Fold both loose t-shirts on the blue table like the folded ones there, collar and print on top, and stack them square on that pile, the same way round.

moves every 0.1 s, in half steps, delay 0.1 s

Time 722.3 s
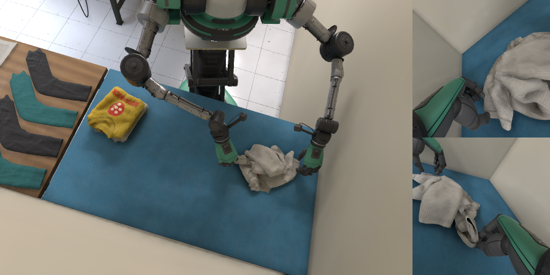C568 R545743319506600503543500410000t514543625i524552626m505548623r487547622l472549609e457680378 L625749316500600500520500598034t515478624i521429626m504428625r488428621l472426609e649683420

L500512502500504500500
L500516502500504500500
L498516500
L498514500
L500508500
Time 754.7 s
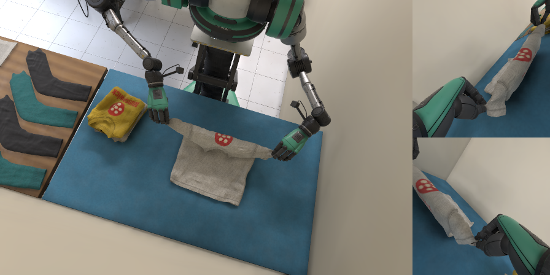C568 R479729354508591458517458411000t514543624i524552626m505548624r487547622l472549609e416683460 L591729323468591472568543560000t510459625i517449626m504447627r488453622l472452609e630722426

R507522523510494501500 L507522523505506491500
R507522523510494501500 L505522523507506493500
R507522523510494503500 L505522523507504493500
R505522523510496503500 L505522523507504493500
R505520521510496503500 L505520521505504493500
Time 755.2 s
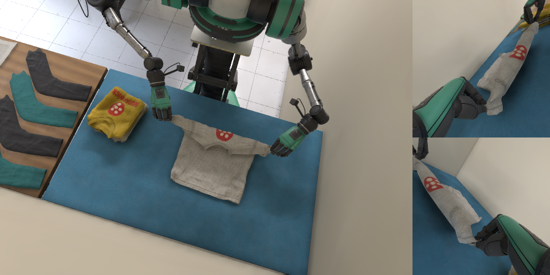C568 R481736361507594467523466409000t514543624i524552626m505548624r487547622l472549609e415682461 L593736329474594479574534559000t510459625i517449626m504447627r488453622l472452609e631722430

R505520521510494501500 L505518521505504493500
R505518519508494501500 L505520519505504493500
R506518517508496503500 L505518519505504493500
R506518517508496503500 L505518519507504493500
R506516517508496501500 L504516517507504495500
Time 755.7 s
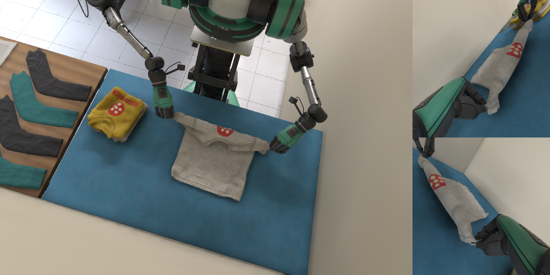C568 R483741366507597475527474407000t514543624i524552626m505548624r487547622l472549609e415682461 L595741335480597484578526557000t510459625i517449626m504446627r488453622l472452609e633721434

R504514515508496501500 L504514515505504495500
R504514515506496501500 L504514515503502494500
R504514513506496501500 L502514512505502495500
R502512512506496503500 L502512512505502497500
R503510510506498503500 L503510510503502496500
